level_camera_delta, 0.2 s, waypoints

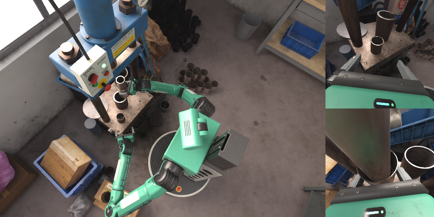R -201 1371 722, -82 55 12, 15 0 99, 83. L -179 1481 428, -19 55 81, 97 0 23, 110. Base. Camera 2068, 7 92 38, 100 -7 0

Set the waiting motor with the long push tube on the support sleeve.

R485492490501497502490 L491486553499505500500 B500500500
